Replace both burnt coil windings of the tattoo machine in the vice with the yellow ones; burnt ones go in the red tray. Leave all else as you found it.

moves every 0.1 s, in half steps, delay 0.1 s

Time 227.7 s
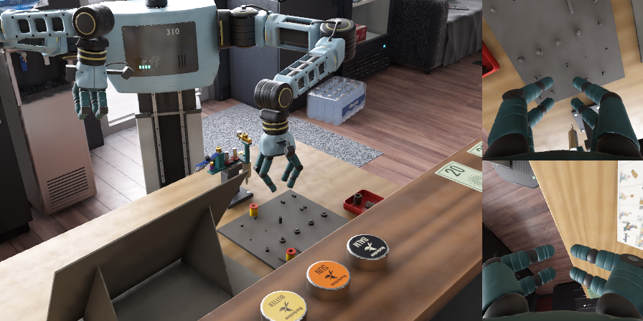C530 R412629531481598492540500408019t519483609i519517609m481517609r481483609e351584562 L514678536503600496404502473027t519522631i519479631m481479631r481521631e559610598

L427564486
L460562494
L484544501500502502500
hold
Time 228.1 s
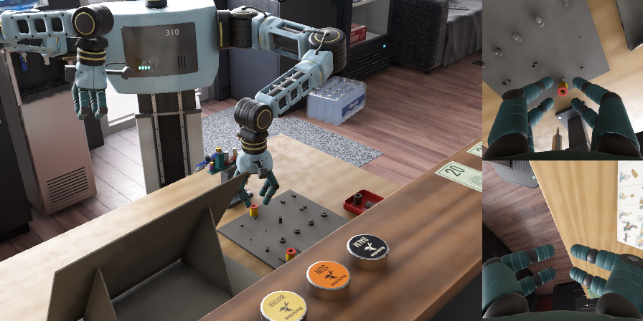C530 R412629531481598492540500408019t519483609i519517609m481517609r481483609e351585562 L505687534500600500402500479027t519522631i519479631m481479631r481521631e553613591

hold
L500502502
hold
hold
hold
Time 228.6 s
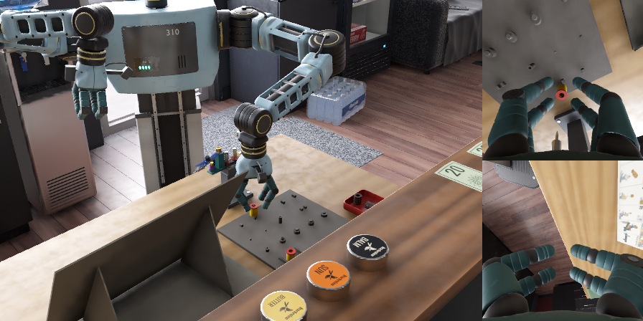C530 R412629531481598492540500408019t519483609i519517609m481517609r481483609e351585562 L505689534500600500402500479027t519522631i519479631m481479631r481521631e553614590

hold
hold
L502500502
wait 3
L500510502
L500522502
L500532502
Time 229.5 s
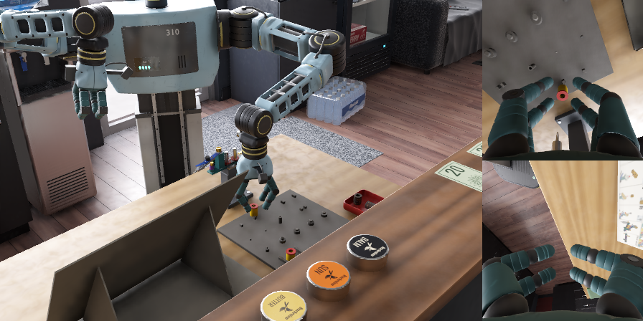C530 R412629531481598492540500408019t519483609i519517609m481517609r481483609e351585562 L505690534500600500402500479027t519522631i519479631m481479631r481521631e553614590

L502536502
L500536502
L500534502t500494500i500506500m500505500r500495500
L500524502
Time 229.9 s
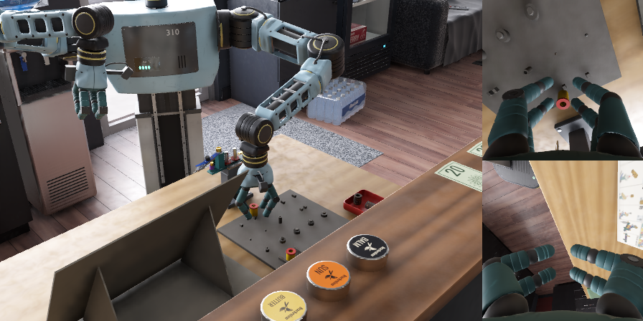C530 R412629531481598492540500408019t519483609i519517609m481517609r481483609e351585562 L505696534500600500402500480025t519521631i519479631m481479631r481521631e552617590

L500512502t500494500r500495500
Lt500498499i500504499r500497499
Lt500497499i500504499m500503499r500496499
Lt500499500i500501500m500502500r500498500
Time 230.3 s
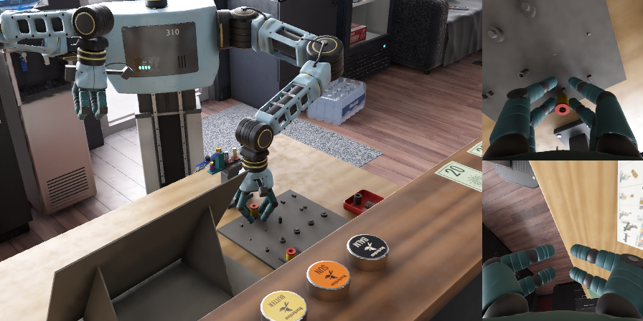C530 R412629531481598492540500408019t519483609i519517609m481517609r481483609e351585562 L505698534500600500402500480014t519515631i519485631m481483631r481516631e552618590

Li500499500
Lt500501500m500502500
Lm500503500r500498500
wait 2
L500488502r500497499
